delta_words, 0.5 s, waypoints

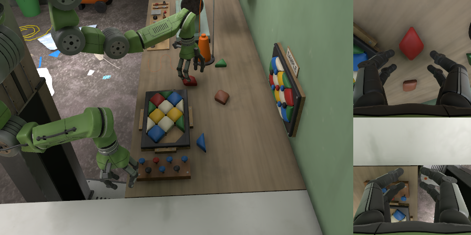R -221 834 625, 10 100 -2, -100 10 0, 34, tips 18 -25 146, 18 25 147, -18 25 147, -18 -25 147. L 15 867 1230, 8 99 -7, 67 0 75, 74, tips 18 45 147, 18 -45 147, -18 -44 147, -18 45 147. Base. Camera 1704, -4 68 73, 100 6 0

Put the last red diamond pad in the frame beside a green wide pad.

R right 0t500500500i500500500m500499499r500500500 L down 25 near 4 cw 1 open 1t500499500i500501500m500501500r500499500 B500500500
